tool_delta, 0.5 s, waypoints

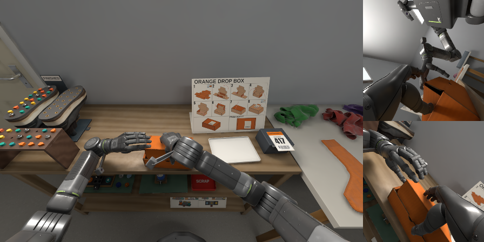R -58 504 344, -9 98 17, -42 -19 89, 89, tips 15 -4 124, 21 102 125, 4 99 125, -12 98 122, -28 97 106. L -153 489 355, 92 33 22, -39 84 39, 86, tips 13 -3 124, 21 -103 125, 4 -103 125, -12 -104 122, -28 -103 103. Base. Head 0 42. Camera 1408, 0 69 73, 100 0 0

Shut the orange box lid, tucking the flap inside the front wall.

R501495504507500500496t500500500i501493501m500499500r500500500l500501500 L502502502500500499508t506508499i500500500m500500500r500500500l500500500 B499501500
